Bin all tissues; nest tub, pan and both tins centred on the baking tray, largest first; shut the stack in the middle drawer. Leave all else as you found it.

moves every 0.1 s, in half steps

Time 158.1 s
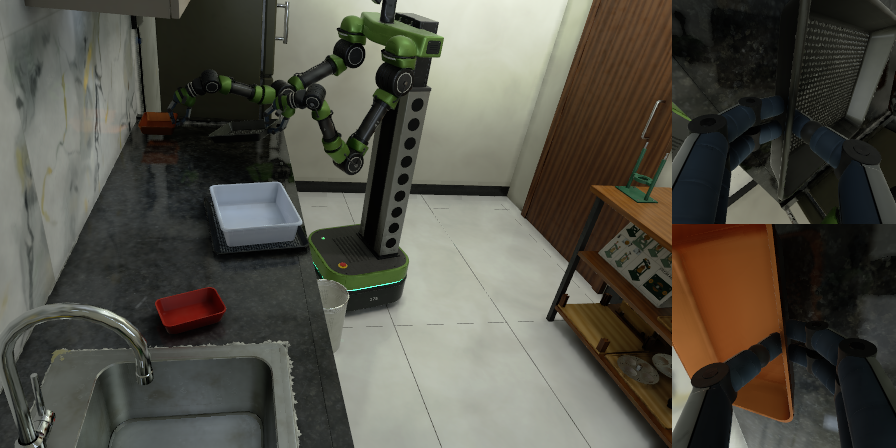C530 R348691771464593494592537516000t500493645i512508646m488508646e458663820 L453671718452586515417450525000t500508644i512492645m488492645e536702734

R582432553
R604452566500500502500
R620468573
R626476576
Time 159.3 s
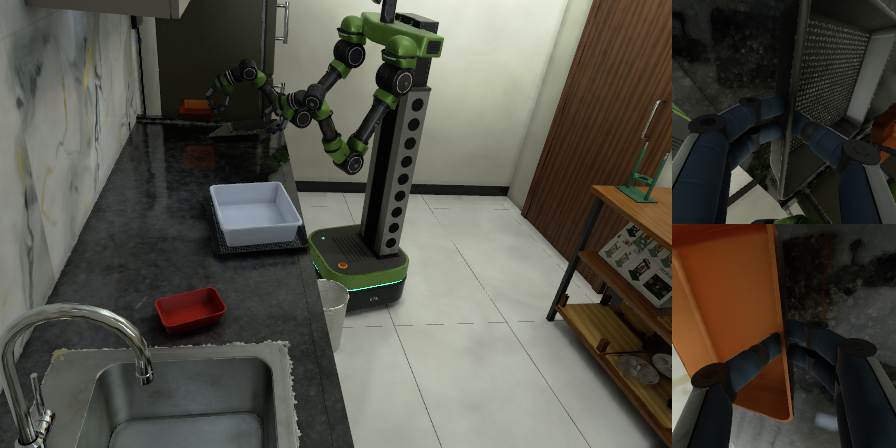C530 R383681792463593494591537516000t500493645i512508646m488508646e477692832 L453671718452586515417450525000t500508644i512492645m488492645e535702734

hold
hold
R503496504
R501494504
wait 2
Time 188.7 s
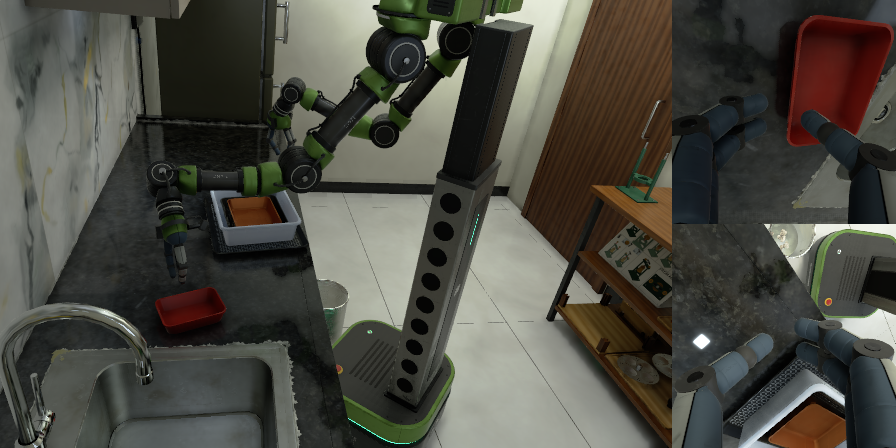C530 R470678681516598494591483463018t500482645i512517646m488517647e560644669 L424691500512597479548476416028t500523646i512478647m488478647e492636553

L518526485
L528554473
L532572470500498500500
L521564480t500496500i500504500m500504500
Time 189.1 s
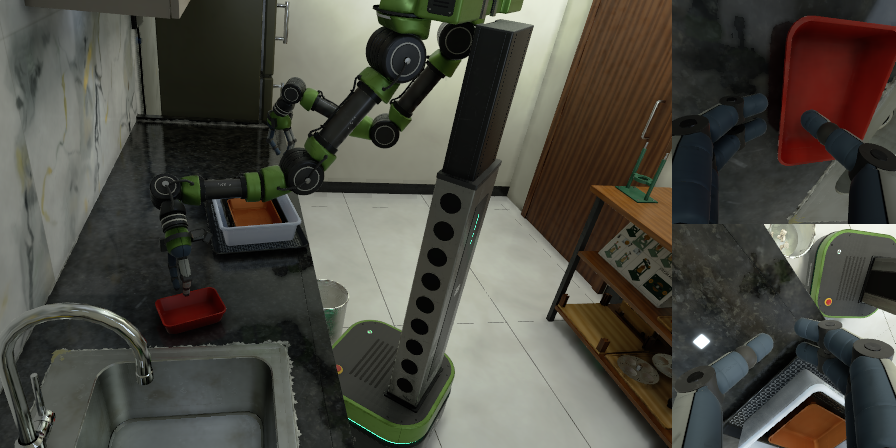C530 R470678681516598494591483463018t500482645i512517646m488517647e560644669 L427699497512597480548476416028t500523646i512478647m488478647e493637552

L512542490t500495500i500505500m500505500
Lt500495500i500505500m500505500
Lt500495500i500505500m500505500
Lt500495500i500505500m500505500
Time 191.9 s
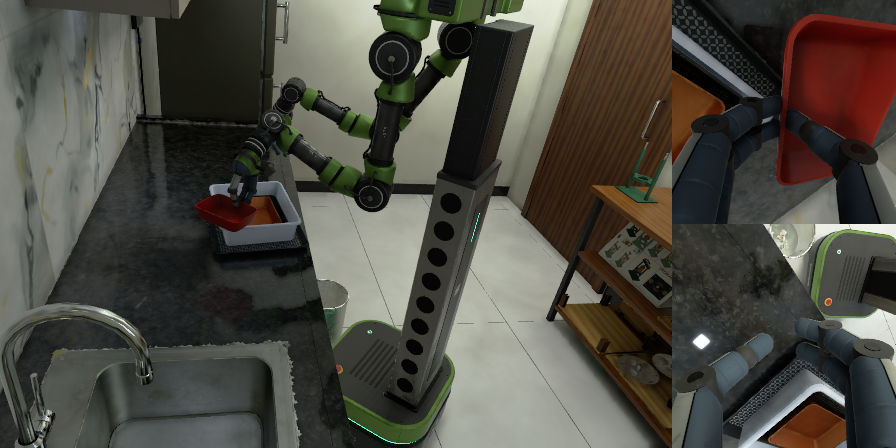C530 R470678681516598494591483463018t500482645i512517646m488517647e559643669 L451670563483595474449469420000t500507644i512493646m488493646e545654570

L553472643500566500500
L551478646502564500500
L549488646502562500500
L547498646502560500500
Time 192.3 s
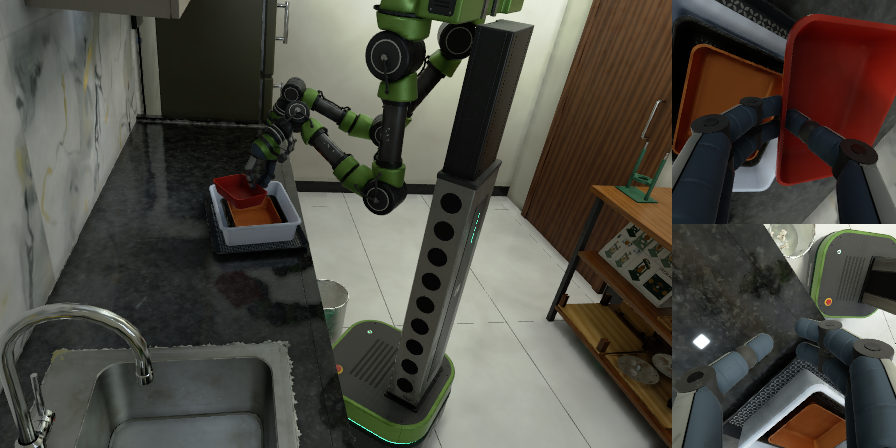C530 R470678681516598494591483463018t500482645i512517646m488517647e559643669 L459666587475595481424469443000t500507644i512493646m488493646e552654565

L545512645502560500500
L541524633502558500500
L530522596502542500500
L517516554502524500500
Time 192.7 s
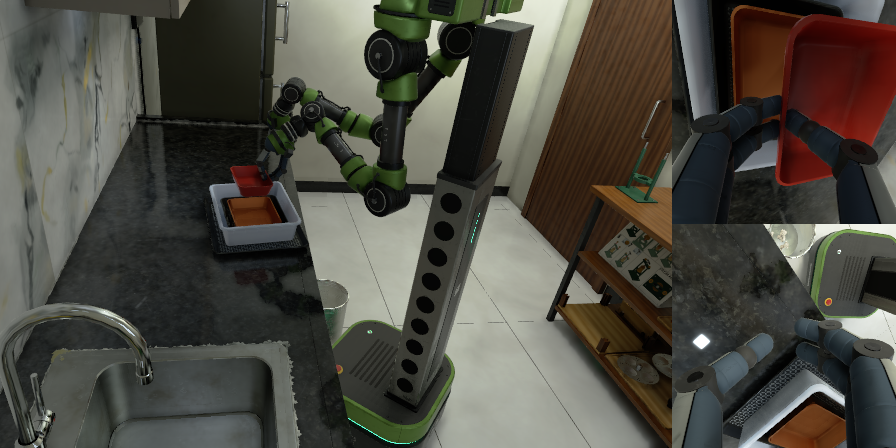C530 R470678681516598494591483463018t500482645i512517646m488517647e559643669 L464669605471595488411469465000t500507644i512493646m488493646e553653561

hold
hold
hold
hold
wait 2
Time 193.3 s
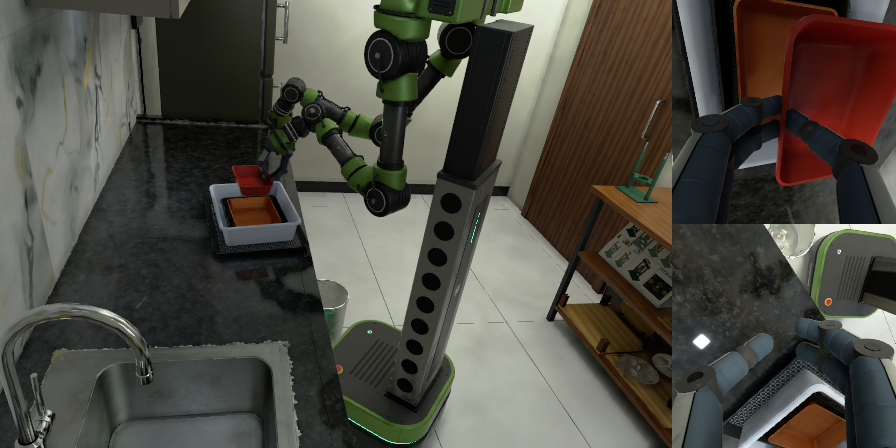C530 R470678681516598494591483463018t500482645i512517646m488517647e559643669 L465670608471595490410469469000t500507644i512493646m488493646e553653561

L502498502
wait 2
L500538498509500478500
L497580494517498455500
L493612493524498437500
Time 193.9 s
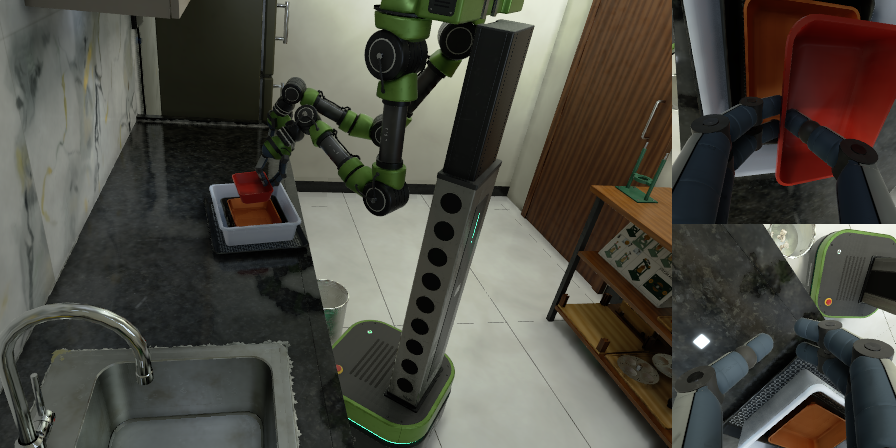C530 R470678681516598494591483463018t500482645i512517646m488517647e559643669 L465677607485599494407484467000t500507644i512493646m488493646e552654563

L493616495525498433500
L495602497523500441500
L502586500519500454500
L506566499511500470500
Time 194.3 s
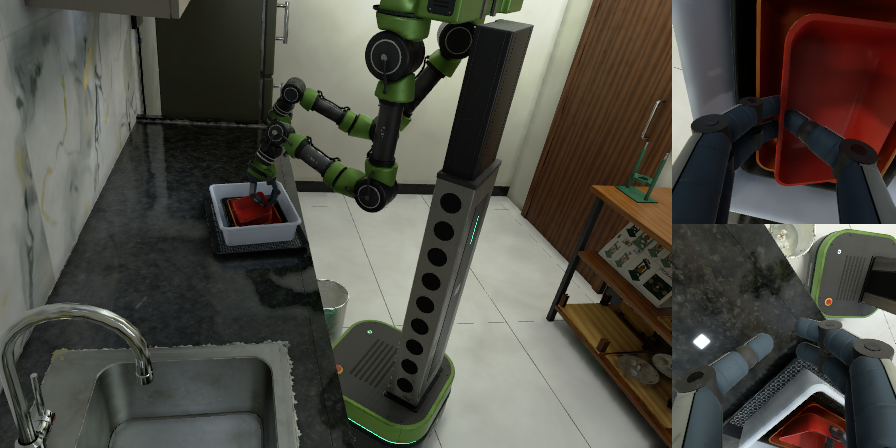C530 R469678681516598494591483463018t500482645i512517646m488517647e559643669 L465694607517598506407518467000t500506644i512493646m488493646e546654569

L508550501507500483500
L506532501t500479488i500520489m500520490
L504516501
hold
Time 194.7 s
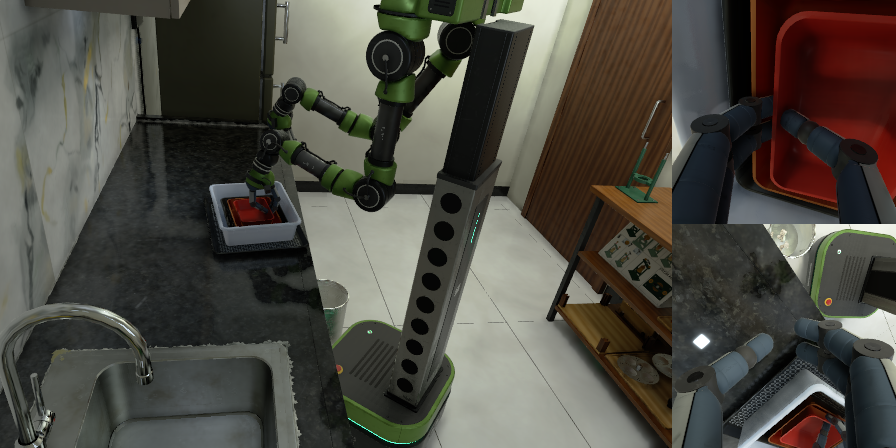C530 R470678681516598494591483463018t500482645i512517646m488517647e560643669 L466700608522597508409524467000t500505643i512492647m488492647e545654570

hold
Lt500480489i500522488m500522488
hold
Lt500490495i500512495m500511495
Lt500499500i500501500m500500501
Lt500501500i500499500m500499500
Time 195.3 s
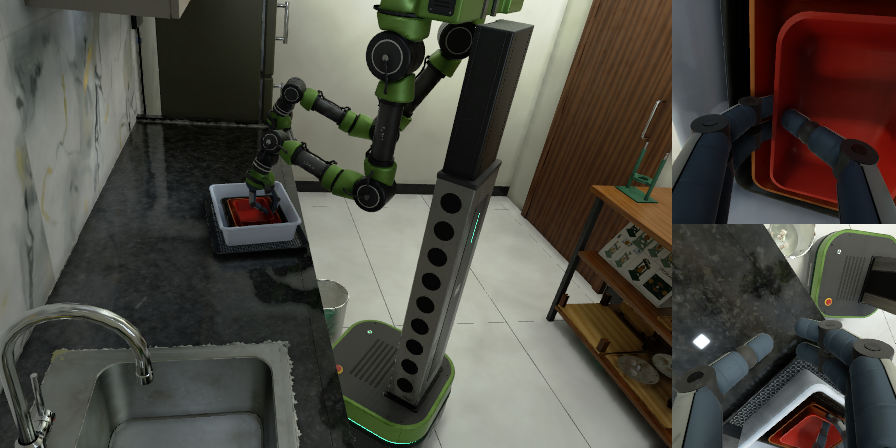C530 R470678681516598494591483463018t500482645i512517646m488517647e559643669 L465700607522597508409524467000t500507644i512491648m488491648e545654569

Lt500502500i500497500m500498500
Lt500503500i500497499m500497499
Lt500504500i500496499m500497499
Lm500496500
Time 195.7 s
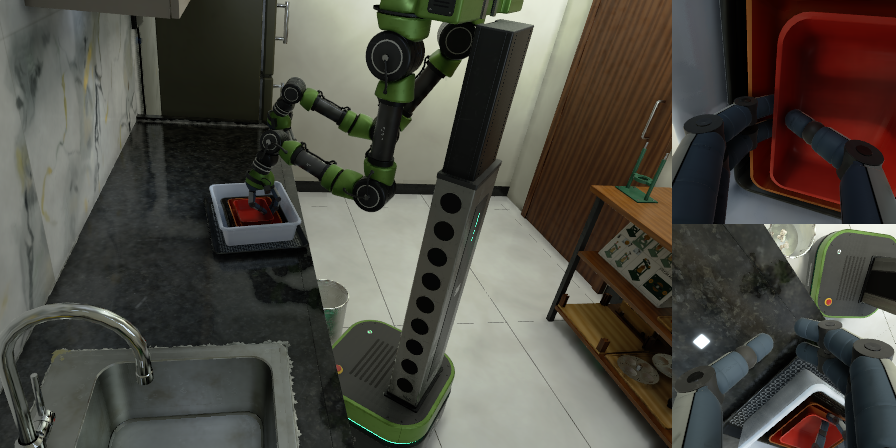C530 R470678681516598494591483463018t500482645i512517646m488517647e559643669 L465700607522597508409524467005t500510644i512488646m488488647e545654569

Lt500501500i500496500m500496500
hold
hold
R506506501494514503500t500496500i500504500m500504500 Li500498501
R516516501485536507500
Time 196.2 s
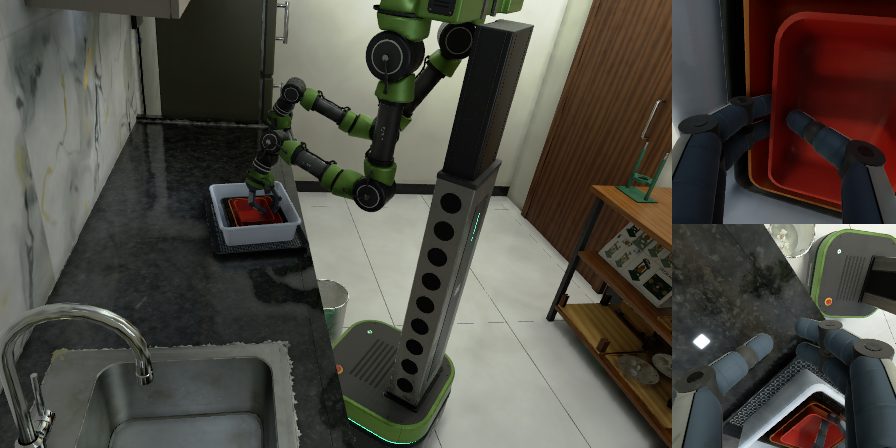C530 R470678681516598493591483462020t500481645i512518646m488518647e560644669 L465700607522597508409524467008t500511644i512486646m488486647e545654569

R525528502475558510500 L502496500t500505501i500495501m500495500
R531534503470572513500 L502492500499500504500t500506501m500496500
R533534503470578515500 L502490500497500509500i500495500m500497500
R535536502470580515500 L502488500495500509500t500503501m500499500
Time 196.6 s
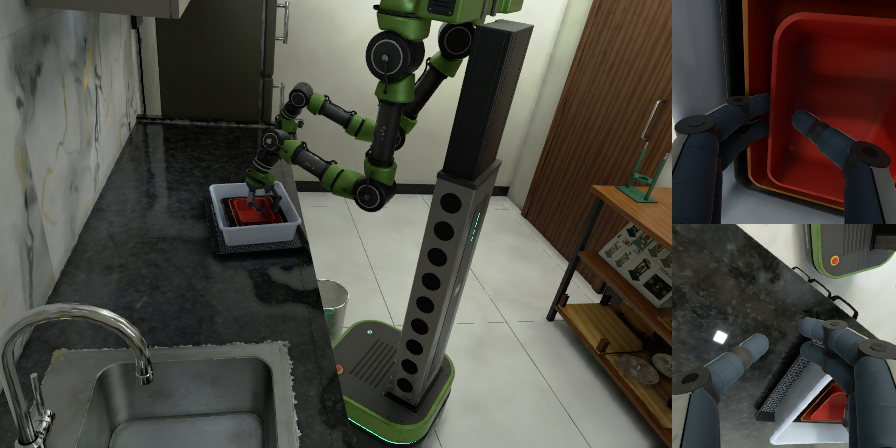C530 R473683681504597475574481435026t500478645i512521646m488521647e567647669 L465699607521597508408522467017t500516645i512482647m488482647e546654569

R537536502470580515500 L502470500497500507500m500501500
R537536502468578516500 L500438500i500501500
R537536502468578516500 L494416503510490500500t500501500
R539536502470580515500 L488412510532474497500t500501500i500502500
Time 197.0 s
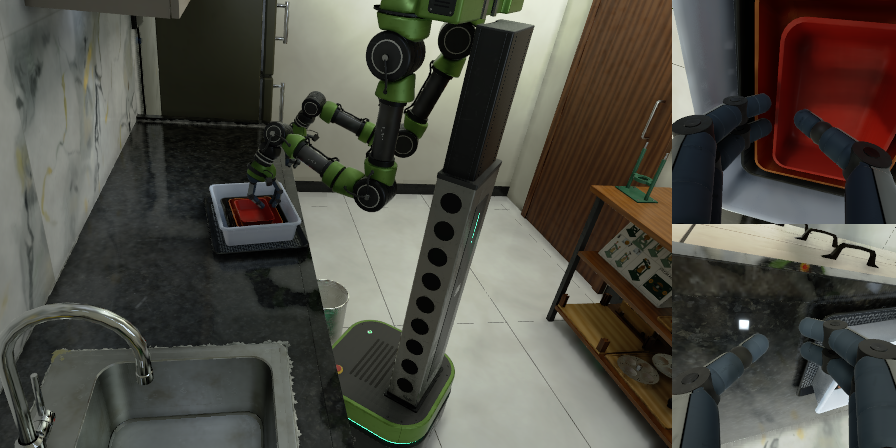C530 R478689681481591462542473413026t500478645i512521646m488521647e579651669 L465691607518598508408520466018t500517645i512481647m488483647e545654570

R540538499470580515500 L483424517549456492500
R540538499470580515500 L478438524560446486500
R540536499470580515500 L476452528562442481500
R540538499470580515500 L475460531559440476500
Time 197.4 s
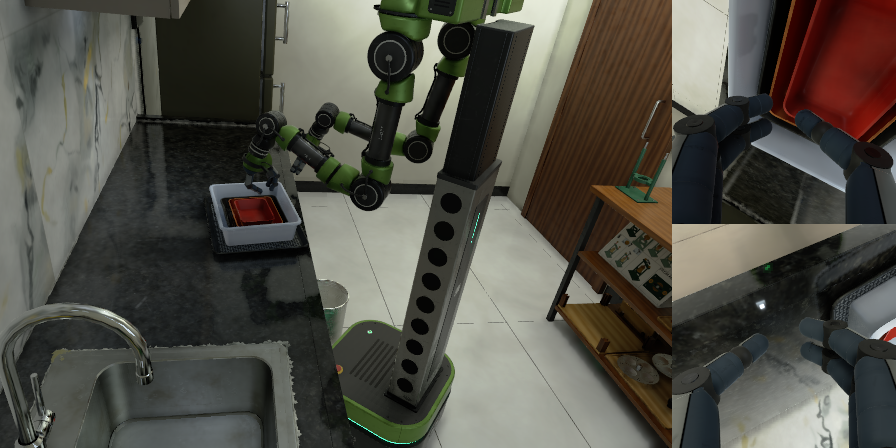C530 R484695681456581462504459409026t500478645i512521646m488521647e593654666 L462681612518590540421537452019t500518645i512482647m488483647e542654571

R540538497472580515500 L474466529556438472500
R540538497472580515500 L474470529554438469500
R538538496472580515500 L476474526551436465500
R538538496472580515500 L478476524547436464500
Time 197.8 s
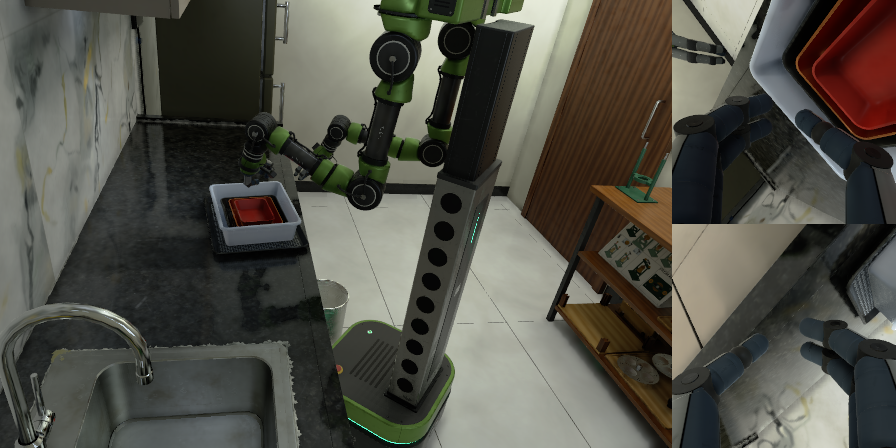C530 R490701681435571474470445422026t500478645i512521646m488521647e605654663 L457675618512570571448565444019t500518645i512482647m488483647e539654571

R535540494470580515500 L479476522544434460500
R533540492470580515500 L479476520542434458500
R531542491470580515500 L481476519539434455500
R529542489472580515500 L483476517537434453500
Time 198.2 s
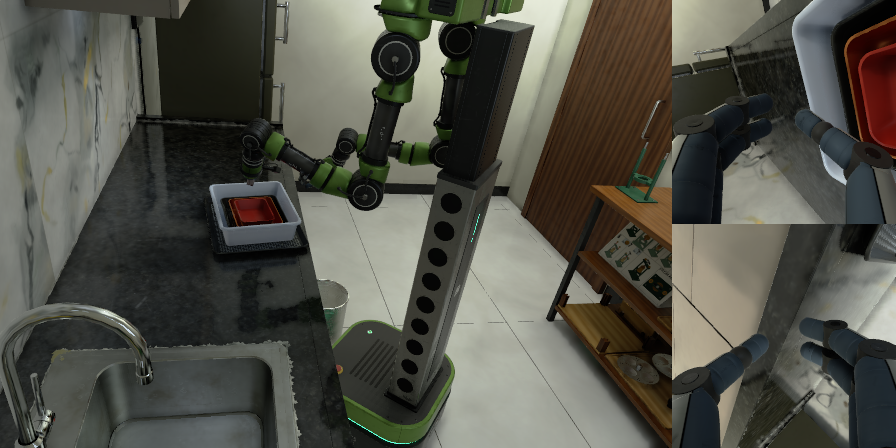C530 R494707680422563496446431452026t500478645i512521646m488521647e614654662 L453671622496550587486585450019t500518645i512482647m488483647e539654571

R527542489472580515500 L485476517534436450500
R524544488470580515500 L486476514532436448500
R520544486470580515500 L486474513529436446500
R516546485470580515500 L488472512527436445500
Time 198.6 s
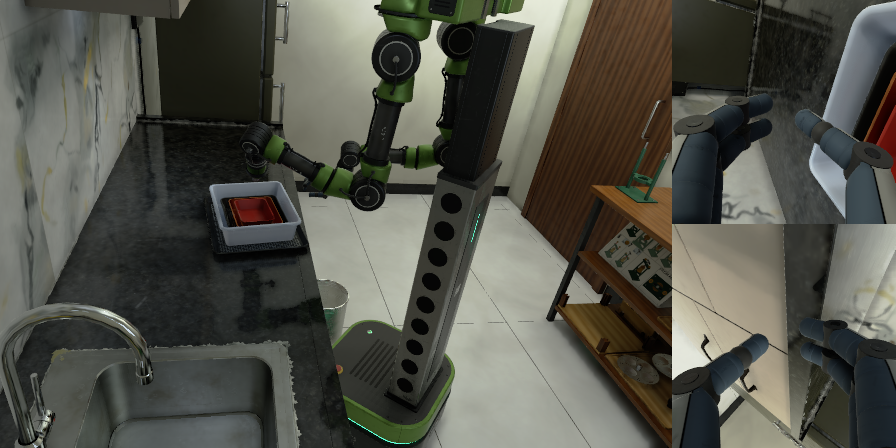C530 R498715678421557522440421490026t500478645i512521646m488521647e616653663 L450667624476538589527591469019t500518645i512482647m488483647e541654570

R511546484470580515500 L489470510527438445500
R509546482470580515500 L491468508527438443500
R508538485474566513500 L493464505525440441500
R509526490483542507500 L493460505524440439500
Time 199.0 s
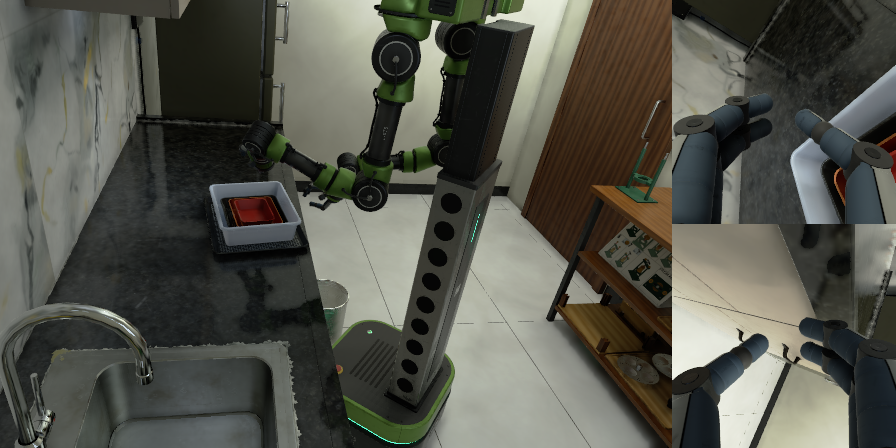C530 R500722676431556545450418527026t500478645i512521646m488521647e612654664 L448662626457536583561579497019t500518645i512482647m488483647e542654570

L494458503524442437500
R504502499 L496454503524442437500
L498452500522444436500
L498446498521444434500
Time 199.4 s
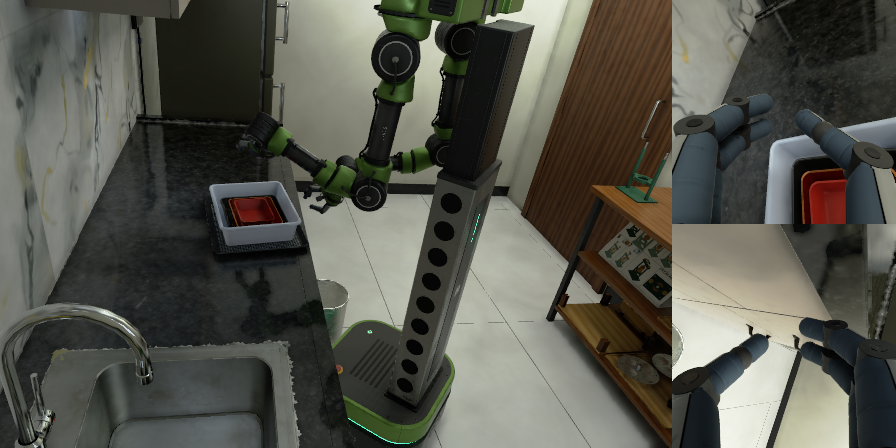C530 R500724676434557549454418534026t500478645i512521646m488521647e611654664 L446655626446544572580552529019t500518645i512482647m488483647e541654570

R502498500500500500500 L499442496521446434500
L501438496521448432500
L503430495521450432500
L505426493523450429500
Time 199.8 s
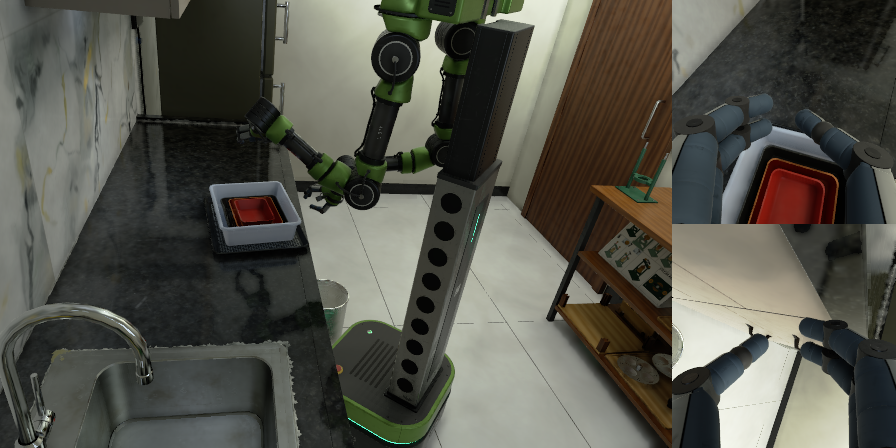C530 R500723676434557549454418534026t500478645i512521646m488521647e611654664 L446646625445558561581516557019t500518645i512482647m488483647e536654571

L505418493522452427500
R502500500 L507412491522454427500
L509404490522456425500
L511398492522458425500
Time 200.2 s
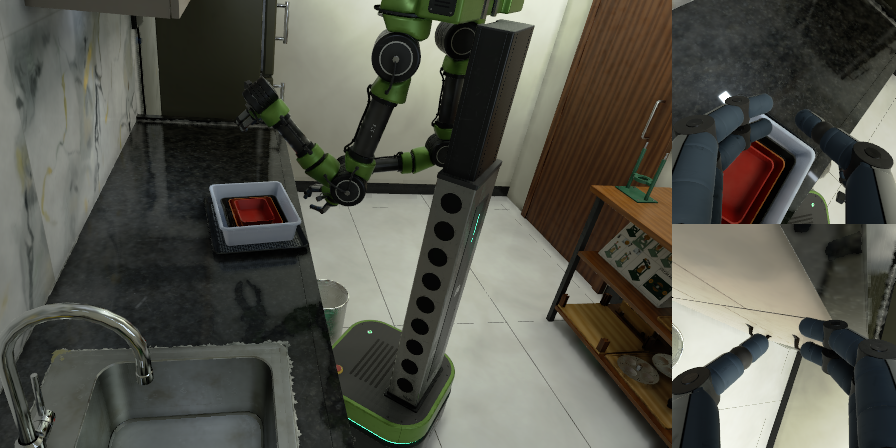C530 R500724676434557549454418534026t500478645i512521646m488521647e611654664 L446632624456571555562479576019t500518645i512482647m488483647e525652572

L513390492522460423500
L515384491521462421500
L515376491519464420500
L517370491519468420500
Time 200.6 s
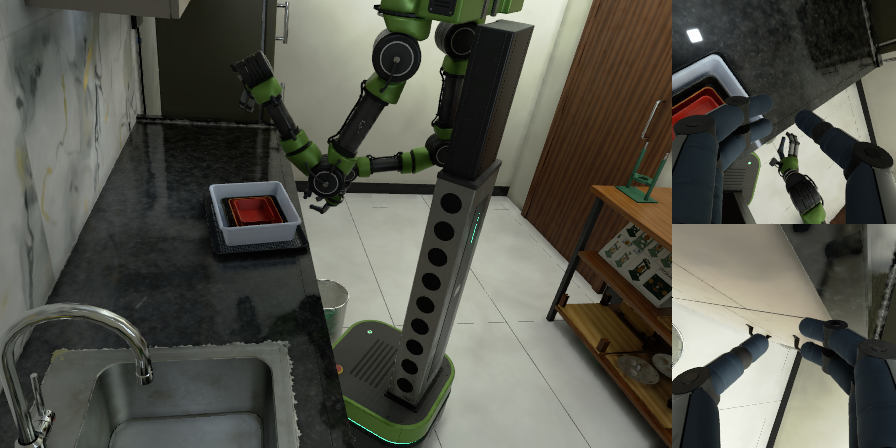C530 R500724676434557549454418534026t500478645i512521646m488521647e611654664 L448614622477580556528450582019t500518645i512482647m488483647e508647573

L515388493517474432500
L511428496511484456500
L510466498
hold
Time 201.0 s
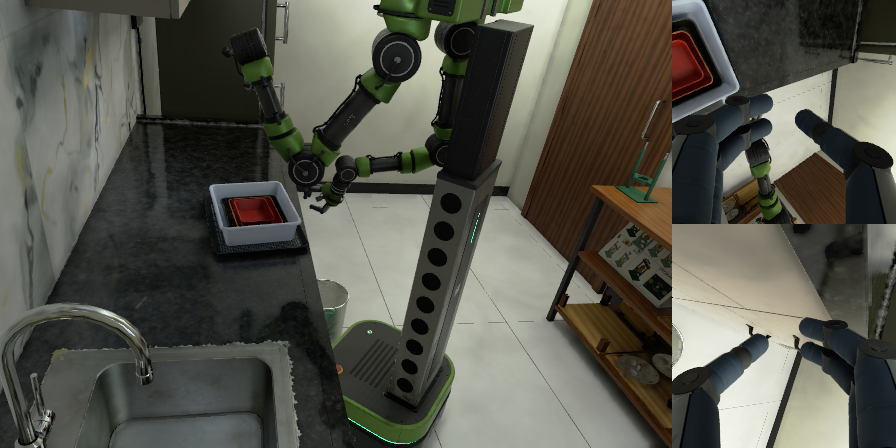C530 R500724676434557549454418534026t500478645i512521646m488521647e611654664 L450600622495580560502440580019t500518645i512482647m488483647e496641572

hold
hold
hold
B498497506
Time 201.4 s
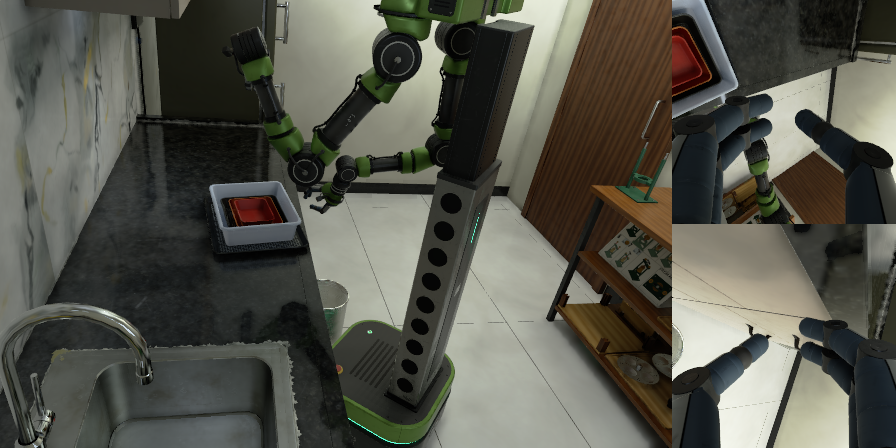C530 R500724676434557549454418534026t500478645i512521646m488521647e611654664 L450600622495580560502440580019t500518645i512482647m488483647e496641572

B494492516
B489486528
B485480539
B482475550
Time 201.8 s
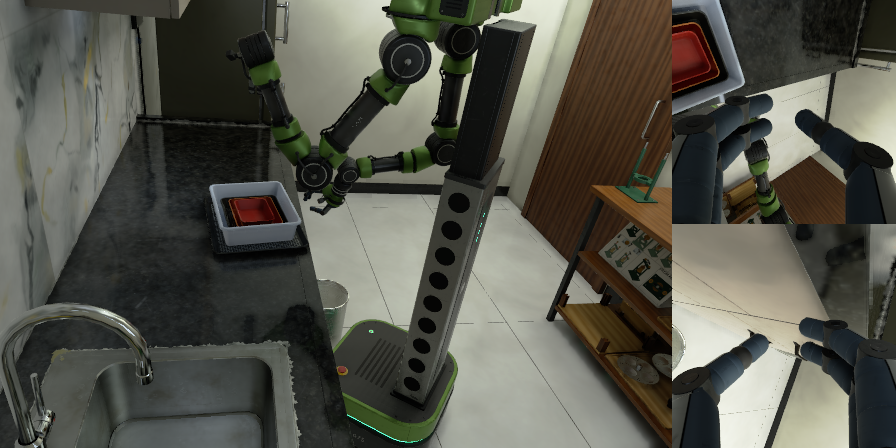C530 R501724671431557544452418531026t500478645i512521646m488521647e613654668 L455600614491580560496440580019t500518645i512482647m488483647e504641568

B479470560
B476466568
B474463574
B473461578
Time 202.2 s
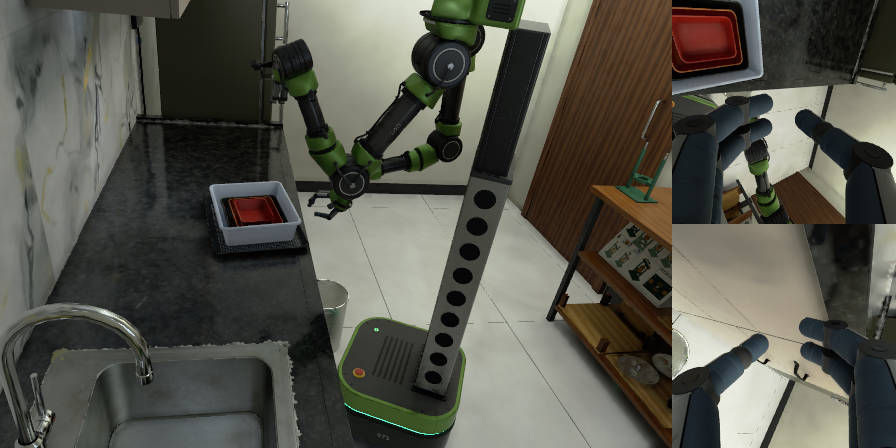C530 R506724660424557531447418521026t500478645i512521646m488521647e616654678 L471600595480580557481440578019t500518645i512482647m488483647e528641559

B472459581
B471458583
B471458583
B472459580
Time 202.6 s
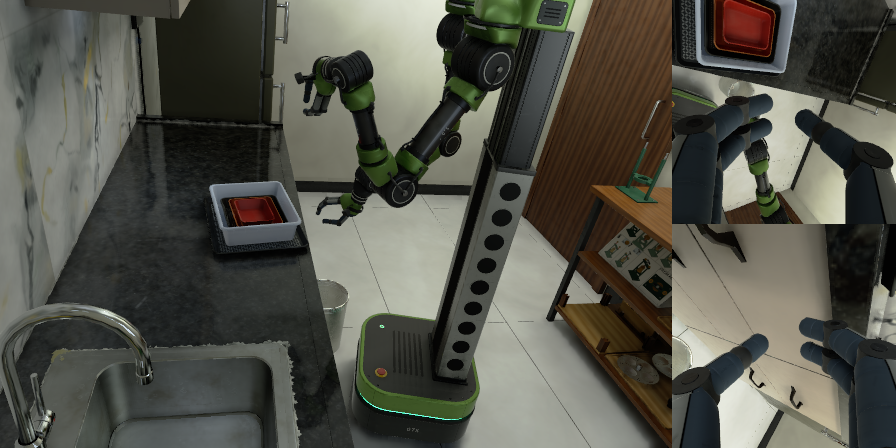C530 R514723648419557512443418508026t500478645i512521646m488521647e617654691 L496600577467580551464440571019t500518645i512482647m488483647e559641555

B474462575
B476465569
B479469562
B481473554
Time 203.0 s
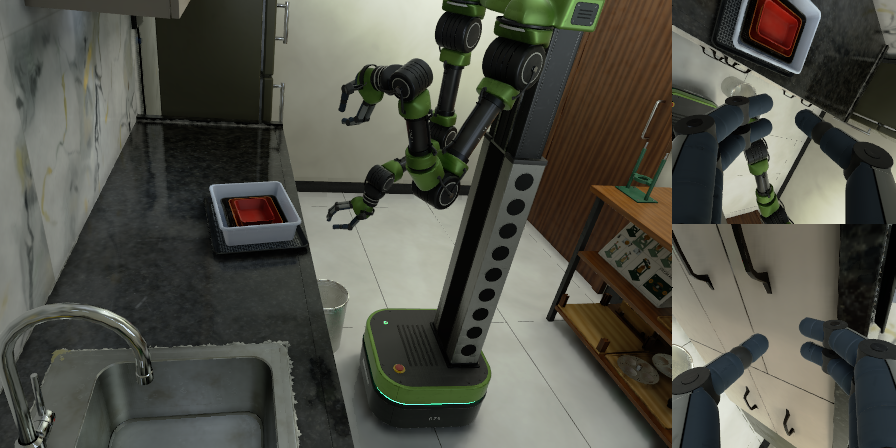C530 R523723640418557495443418497026t500478645i512521646m488521647e615654702 L520600566458580543450440562019t500518645i512482647m488483647e586641557

B484479544
B488484532
B493490520
L500500498 B497496509
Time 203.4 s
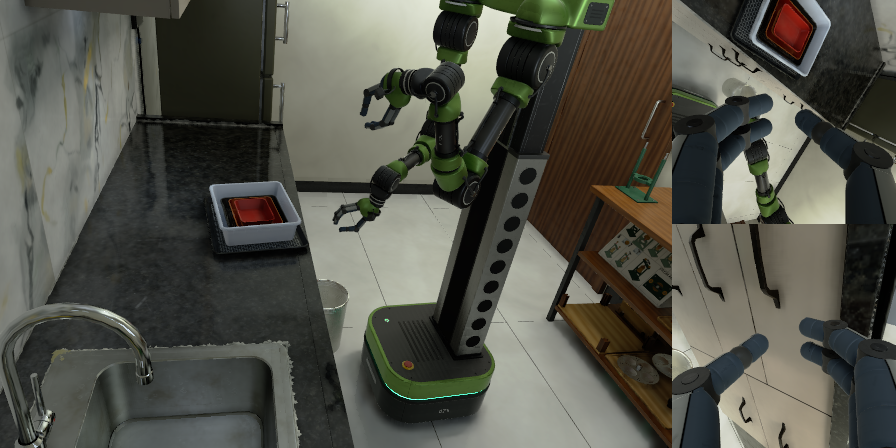C530 R528723636419557487444418491026t500478645i512521646m488521647e614654708 L533600563454580538444440557019t500518645i512482647m488483647e599641561

hold
hold
hold
hold
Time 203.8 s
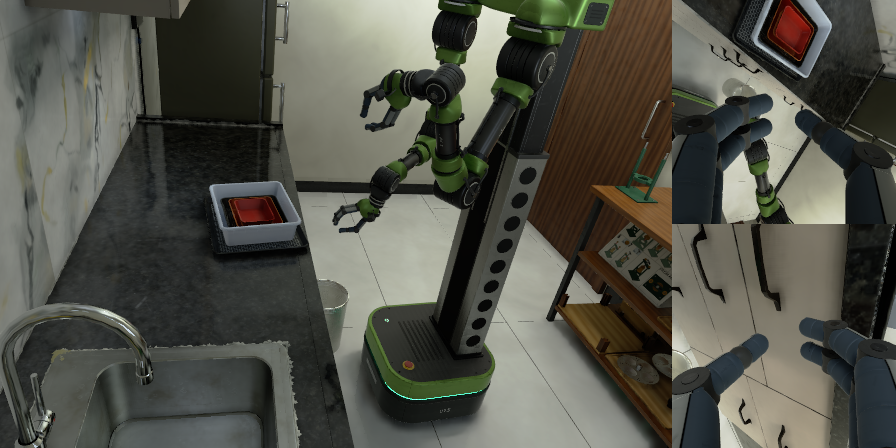C530 R528724635419557487443418491026t500478645i512521646m488521647e614654708 L532600562454580538444440557019t500518645i512482647m488483647e600641560

hold
hold
hold
hold
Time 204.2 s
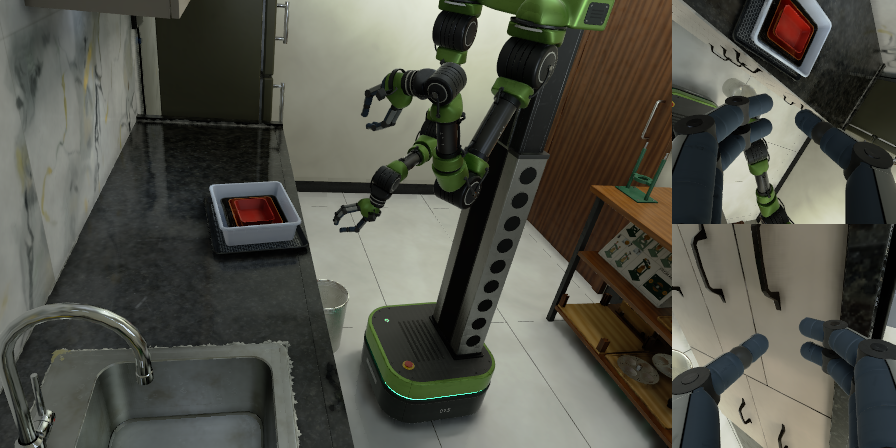C530 R528724636419557487443418491026t500478645i512521646m488521647e614654708 L533600562454580538444440557019t500518645i512482647m488483647e600641560

hold
hold
hold
hold
R502500502 L503500504
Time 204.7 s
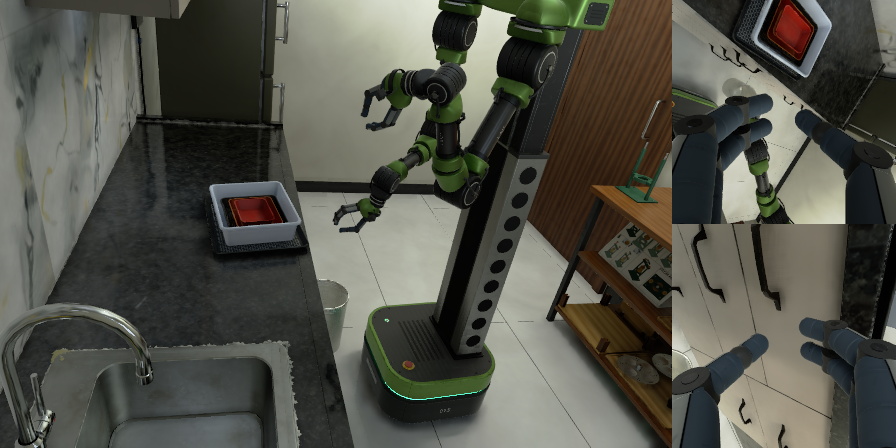C530 R528724636419557487443418491026t500478645i512521646m488521647e614654708 L533600562454580538444440557019t500518645i512482647m488483647e600641560

R500506502e500508498 L502506502e500508500
R500516502e500518498 L502516502e500518500
R500528502e500530498 L502528502e498530500
R502540502e500542500 L500538502e498540500
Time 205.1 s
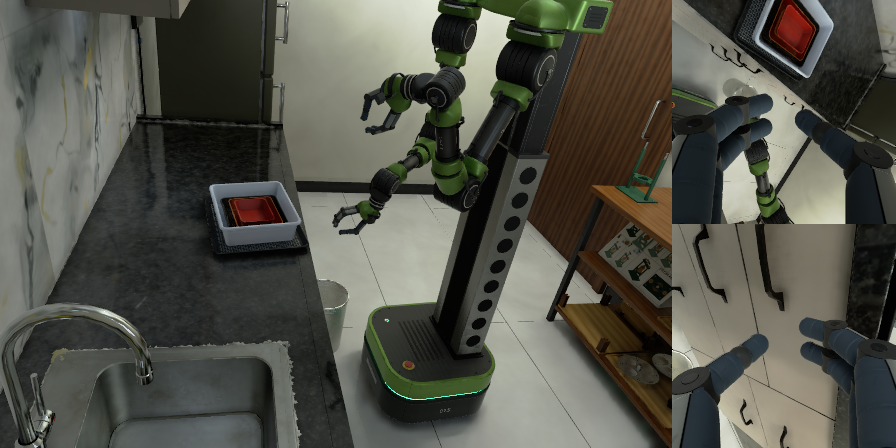C530 R528727636419557487443418491026t500478645i512521646m488521647e614656708 L533603562454580538444440557019t500518645i512482647m488483647e600643560

R502550502e500550498 L501548504e500550500
R502560502e498554498 L501558504e503556504
R500566502e497556496 L503564504e507560507
R500562502e497556496 L502562502e505558505
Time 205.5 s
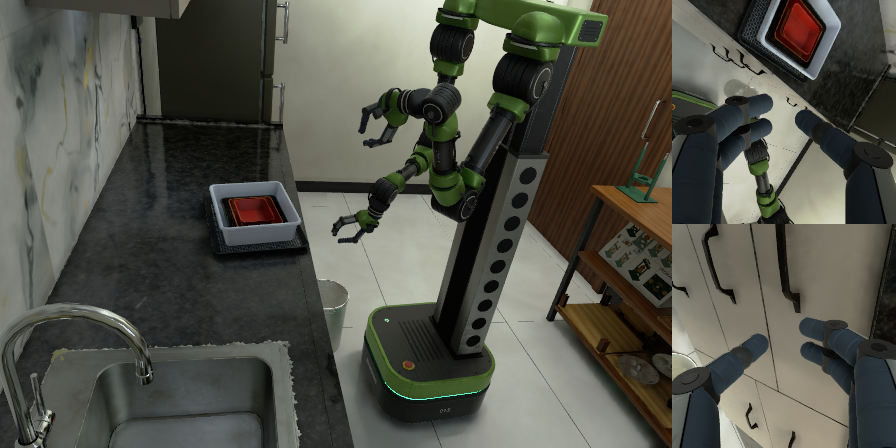C530 R528736636419557487443418491026t500478645i512521646m488521647e614664708 L533613562454580538444440557019t500518645i512482647m488483647e600651561

R500560502e498556498 L502560502e503558504
R502554500e500556498 L502556502e500556500
R502556500e500556498 L502556502e500556500
R502552500e500556500 L502552502e498554498
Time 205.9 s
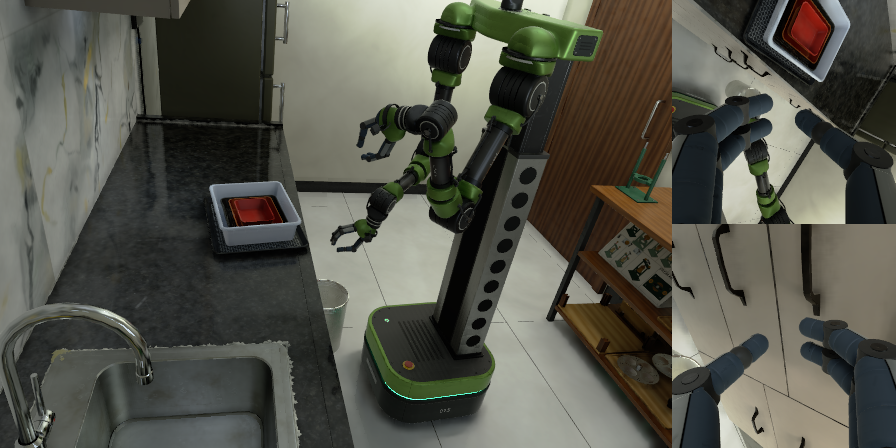C530 R528746636419557487443418491026t500478645i512521646m488521647e613673707 L533622562454580538444440557019t500518645i512482647m488483647e601661562

R500554502e500556500 L502554502e498556500
R500552502e500556500 L502552502e498554498
R500554502e500556500 L503554504e500556500
R502554502e500556500 L503552504e498554498
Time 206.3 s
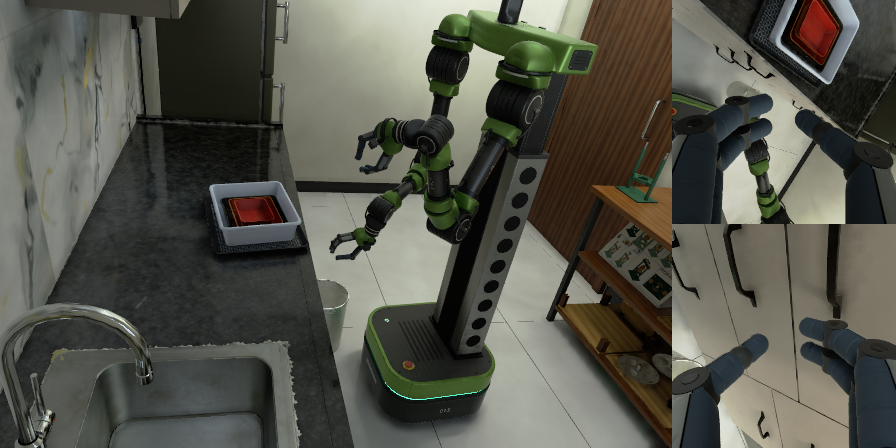C530 R528755636419557487443418491026t500478645i512521646m488521647e613682707 L533631562454580538444440557019t500518645i512482647m488483647e601670561

R502556502e500556498 L503554504e500556500
R502554502e500556500 L500554502e498554500
R500552502e500556500 L500552502e498554498
R500554500e500556498 L500554502e498556500
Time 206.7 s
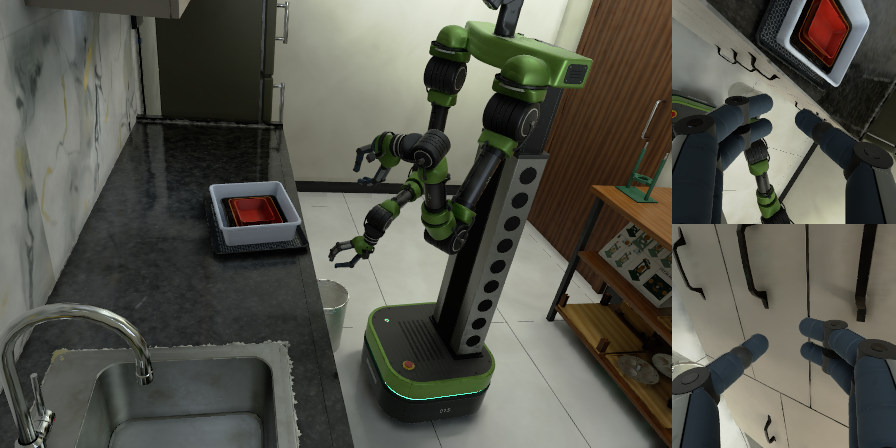C530 R528764636419557487443418491026t500478645i512521646m488521647e613691707 L533640562454580538444440557019t500518645i512482647m488483647e601679561

R500556500e500556498 L502554502e500556500
R500554500e500556498 L502554502e500556500
R502552502e500556500 L502552502e500554500
R502552502e500554500 L502552502e498554500
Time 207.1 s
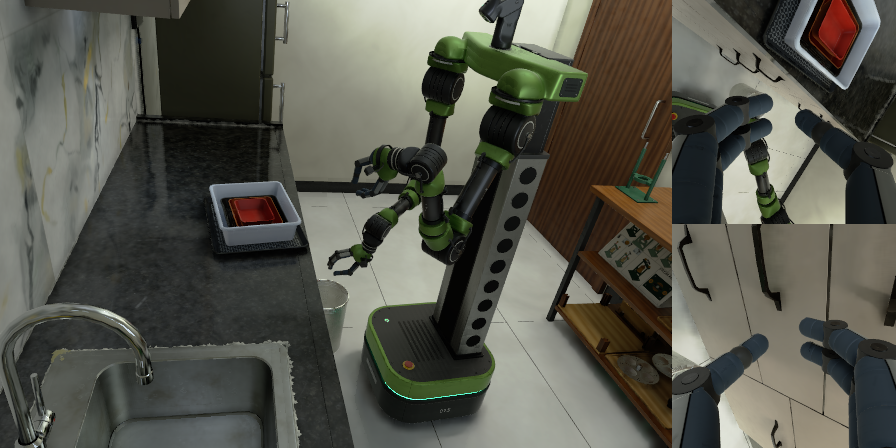C530 R528773636419557487443418491026t500478645i512521646m488521647e613700707 L533649562454580538444440557019t500518645i512482647m488483647e601688561

R502552502e500554500 L502552502e498554500
R500554502e500554498 L503554504e500554500
R500554502e500554498 L502554502e500554500
R500554502e500554498 L502552502e498554500
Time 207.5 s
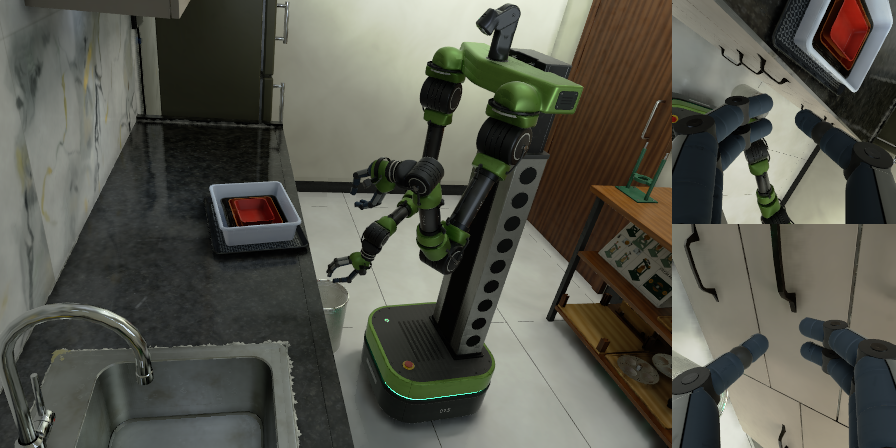C530 R528780636419557487443418491026t500478645i512521646m488521647e613709707 L533657562454580538444440557019t500518645i512482647m488483647e601697561

R500554500e500554498 L500552502e498554500
R502552500e500554500 L500550502e498554498
R502548500e500554500 L501548504e496552499
R502542502e502554502 L502542502e493548493
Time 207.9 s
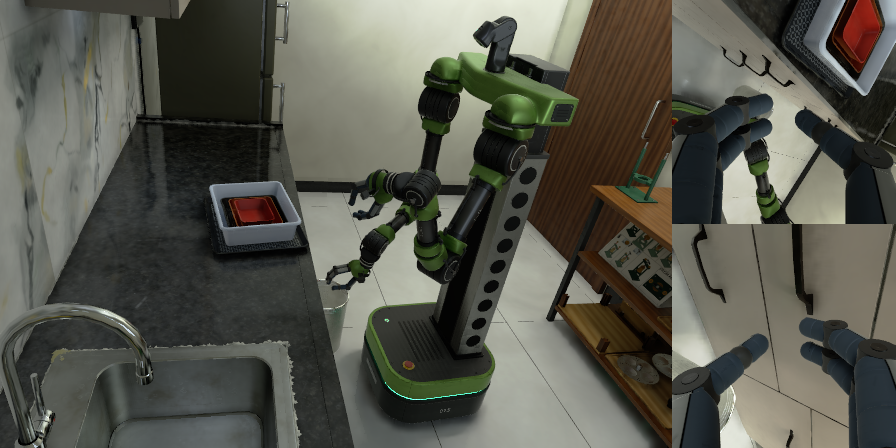C530 R528790636419557487443418491026t500478645i512521646m488521647e613718707 L533666562454580538444440557019t500518645i512482647m488483647e601705561

R500532502e502546502 L502532502e493540493
R500522502e500532502 L502522502e495528495
hold
hold
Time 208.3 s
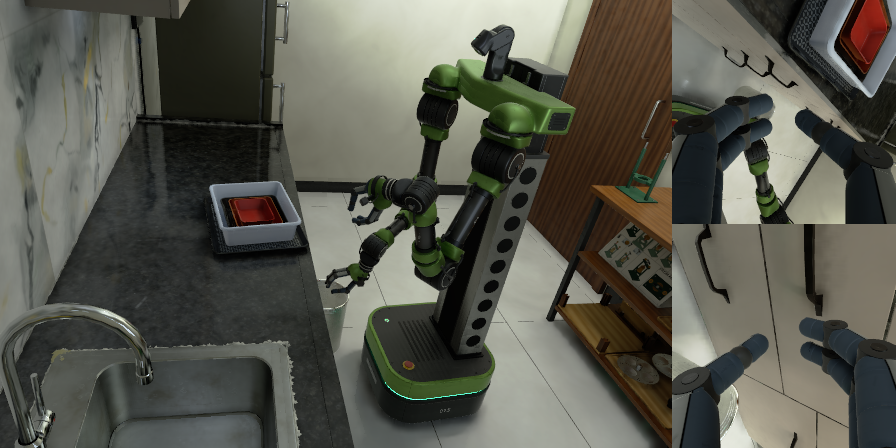C530 R528793636419557487443418491026t500478645i512521646m488521647e614724708 L533670562454580538444440557019t500518645i512482647m488483647e600710560

hold
R472498466
R444498430
R417498403
